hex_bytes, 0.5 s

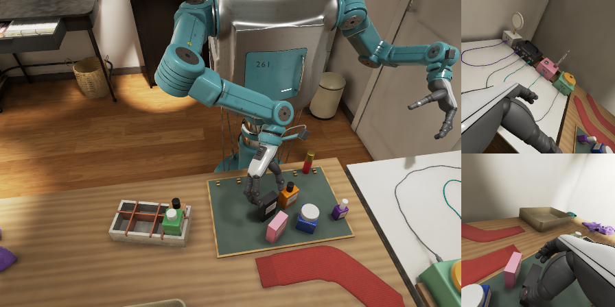R 109 684 478, 30 87 -39, -79 0 -61, 66, tips 15 6 125, 21 87 126, 4 87 125. L 586 594 683, -73 41 -55, -69 -44 58, 96, tips 15 12 123, 21 -106 124, 4 -106 125. Base. Camera 802, 0 74 68, 100 0 0

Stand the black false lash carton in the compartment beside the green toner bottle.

79F8018BF81281280C50A800800800800800800800800800800800800800800800000800800800800800800800800800800800800
